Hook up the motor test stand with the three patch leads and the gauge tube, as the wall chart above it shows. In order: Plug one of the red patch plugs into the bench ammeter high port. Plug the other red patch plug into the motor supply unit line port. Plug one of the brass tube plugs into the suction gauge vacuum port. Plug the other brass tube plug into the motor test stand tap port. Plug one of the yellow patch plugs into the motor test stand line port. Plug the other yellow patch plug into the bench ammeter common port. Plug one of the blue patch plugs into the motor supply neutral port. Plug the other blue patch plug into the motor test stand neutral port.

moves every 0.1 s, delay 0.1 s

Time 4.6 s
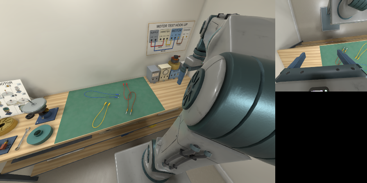C544 R568573349500600500404500471110e530519270

hold
B499500497
B497500488
B494500475
R501500499 B492500461
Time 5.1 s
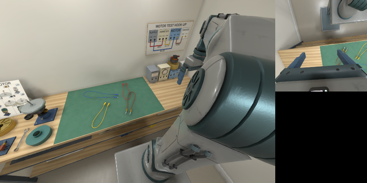C544 R568573349500600500404500471110e530519270

B489501449
B486501439
B484501431
R501500499 B483501426
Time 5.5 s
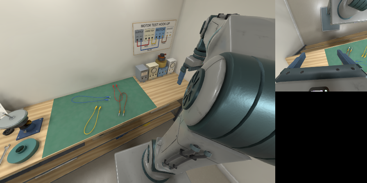C544 R568573349500600500404500471110e530519270

B482501420
B481502416
B480502414
B480502416
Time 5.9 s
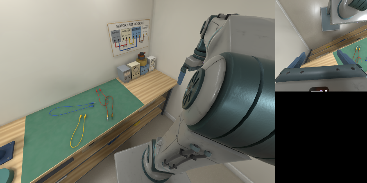C544 R568573349500600500404500471110e529519271

B481501421
B483501426
B485501432
B487501440
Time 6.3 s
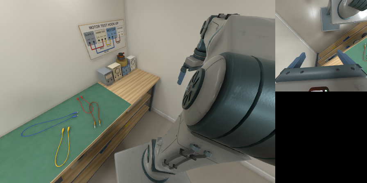C544 R568573349500600500404500471110e530519271

B489501451
B491501463
B494501475
R499500501 B498500488
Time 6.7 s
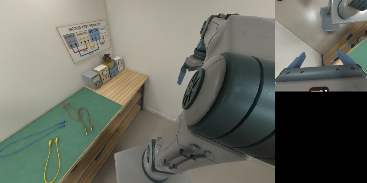C544 R568573349500600500404500471110e530519270

B506500498
B519500501
B535500501
B549500498
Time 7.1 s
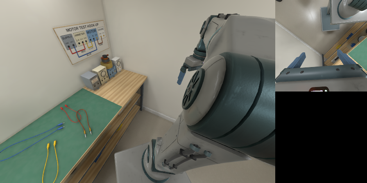C544 R568572350500600500404500471110e530519269

B558500498
B562500498
B561500499
B554500499
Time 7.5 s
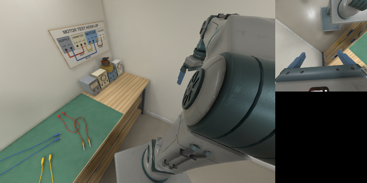C544 R568573349500600500404500471110e531519267

R500499499 B543500499
B528500499
B513500501
B504500507
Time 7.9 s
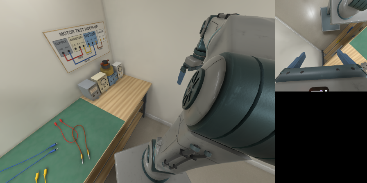C544 R568573349500600499404500471110e530519269

B504500519
B509500533
R498501502 B514501545
B518501554
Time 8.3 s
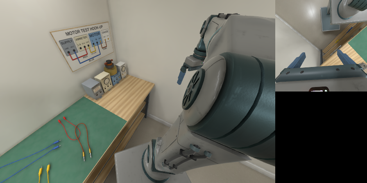C544 R568572349500600500404500471110e530519269

B521501562
R500500501 B524502569
B526502576
R499500501 B527502581
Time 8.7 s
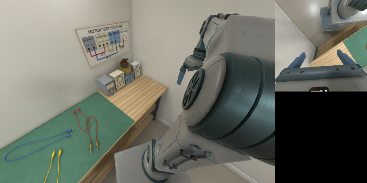C544 R567573349500600500404500471110e530519268

B528502582
B529502584
B528502583
B527502580
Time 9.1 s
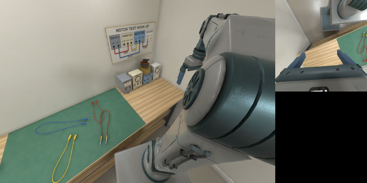C544 R567573350500600500404500471110e531519268

B525502576
B523502569
B521502561
B518501550
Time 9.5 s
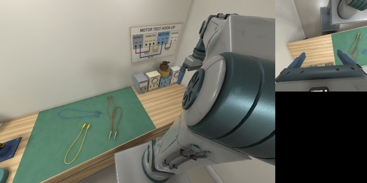C544 R567573349500600500404500471110e531519269

B514501539
R501500499 B509501528
B505501517
hold
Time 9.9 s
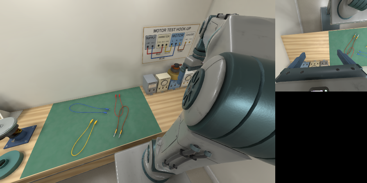C544 R567573349500600500404500471110e530519269

R501500500
hold
hold
hold
R500501500 B500500500
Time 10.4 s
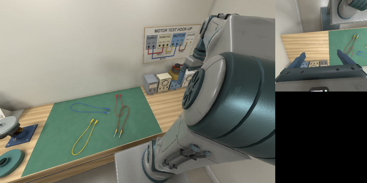C544 R568573349500600500404500471110e530519270

R500506500e500506500
R500513500e500514500
R500521500e500521500
R500526500e500523500
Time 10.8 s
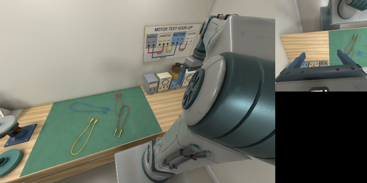C544 R568573349500600500404500471110e530518270

R500528500e500523500
R500526500e500523500
R500523500e500523500
R500522500e500523500
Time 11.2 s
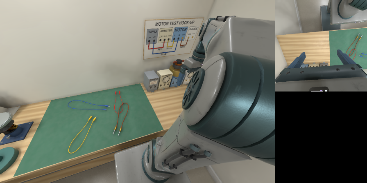C544 R568575349500600500404500471110e530518270

R500522500e500523500
R500523500e500523500
R500523500e500523500
R500522500e500523500
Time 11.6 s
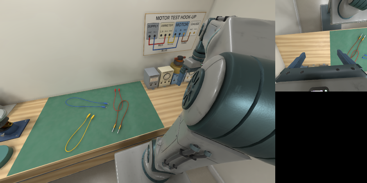C544 R568574349500600500404500471110e530518270

R500520500e500523500
R500516500e500523500
R500510500e500516500
hold
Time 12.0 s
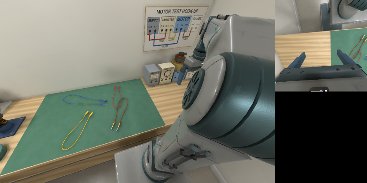C544 R568573349500600500404500471110e530518270

hold
hold
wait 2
R500501501
R498502508500501498500
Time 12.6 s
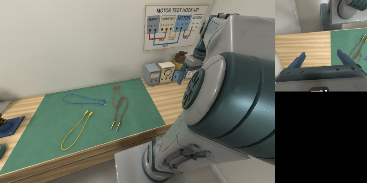C544 R568573349500600500404500471110e530519270

R494506522501502496500
R487510539503504494500
R478515554505505492500
R467519566507505491500
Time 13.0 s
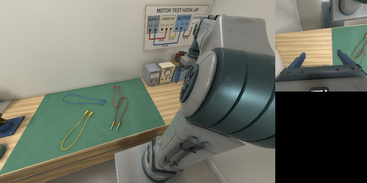C544 R565575357505600501404505474110e530519275

R453524576510505491500
R437528582514505492500
R419532583517505495500e481508547
R402535578518503499500
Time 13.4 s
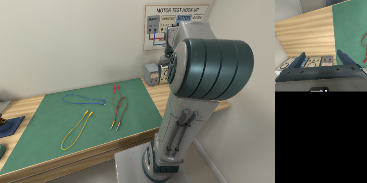C544 R548584386517598513403519482110e528520291

R388538569519502503500
R380540555518500507500
R378539538516499510500
R382537524513498512500
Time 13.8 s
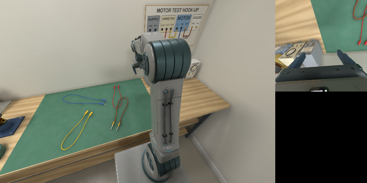C544 R505599413516592535402520491110e516525309

R394533511511498513500e467516519
R411528502508498512500e473514514
R434521497505498510500
R459513496503499507500
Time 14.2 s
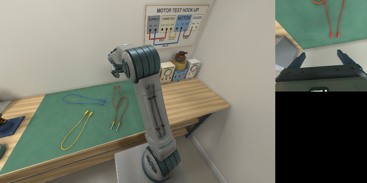C544 R463613419501588548401506491110e503532318

R481505498
hold
R500500500500499500500
hold
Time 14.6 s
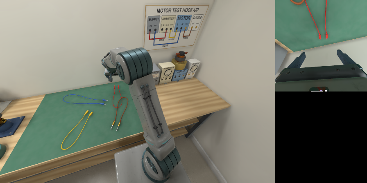C544 R452616418495586550400500491110e499534319

hold
R500505500500500500489
R500512501500500500460
R501524502500500500467
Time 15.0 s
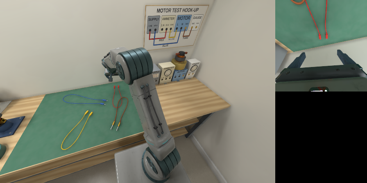C544 R452617418495586550400500490100e499534319

R501533503500500500464
R502539503
R502538504500500500487
R502529503
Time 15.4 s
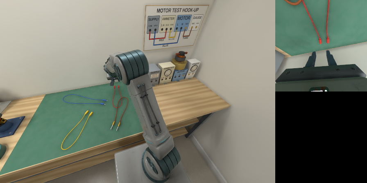C544 R452629419495587550400500490036e496537323

R501518502
R500508500
hold
hold
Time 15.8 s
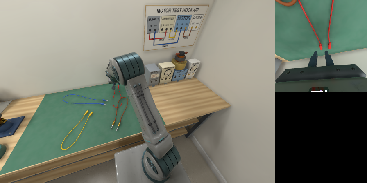C544 R453637420495587550400500490025e493540326

hold
hold
R500504503
R500510506500499500500
R500520511500498500500
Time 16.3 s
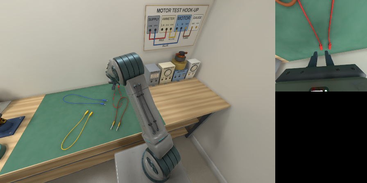C544 R453638420495587550400500490025e493540326

R500525514
R500524512
R500519508501499500500
R500511503
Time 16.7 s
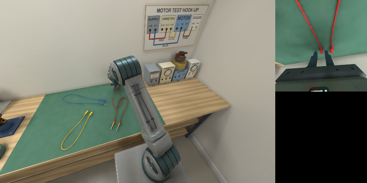C544 R453647425494587550401500488025e491546331

R500507501
hold
hold
hold
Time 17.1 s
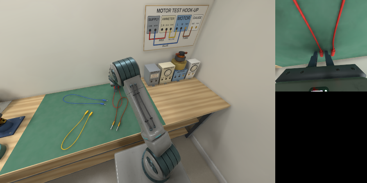C544 R453649426494586551401500488025e490547333

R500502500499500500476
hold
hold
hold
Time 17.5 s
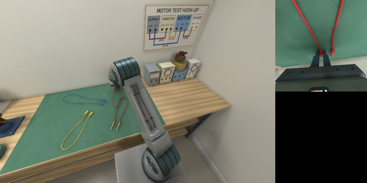C544 R452649426493586550401500487012e490547333

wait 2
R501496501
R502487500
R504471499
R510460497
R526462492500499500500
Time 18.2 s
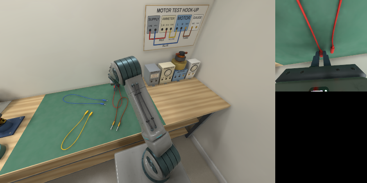C544 R453644426494586550401500488013e492545331

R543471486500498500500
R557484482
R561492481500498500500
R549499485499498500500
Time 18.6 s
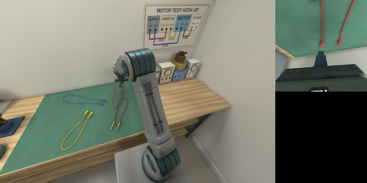C544 R468632421493586550401500486000e504535324

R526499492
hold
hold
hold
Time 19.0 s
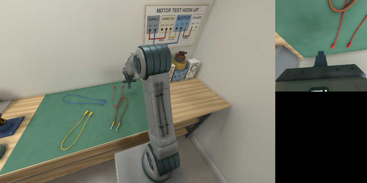C544 R481632417492586550401500484000e513531320

hold
R495501501500502500510
R490503502500505500512
R480506503500510500500
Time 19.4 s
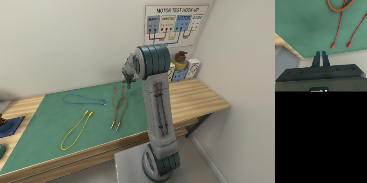C544 R480632418493586550401500486012e512531320

R472508504500514500509
R466509505500516500500
R468509505500516500503
R476507504500513500500
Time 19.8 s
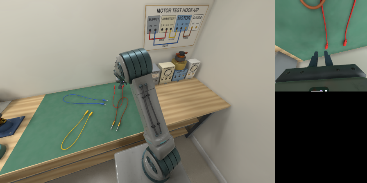C544 R469635419502587550400500505024e499535322

R485504502500508500500
R494502501500504500500
hold
R500500500
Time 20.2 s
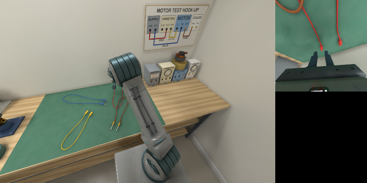C544 R463637420507587549401500515024e491540323

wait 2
R501505503
R501510508
R502520515501500500500
R502525519
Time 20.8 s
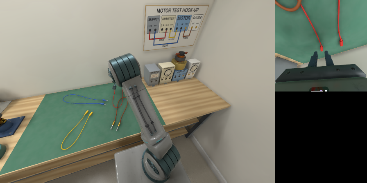C544 R463639422507587549401500515024e490541324

R502526516
R502520511
R501513505
R500507502
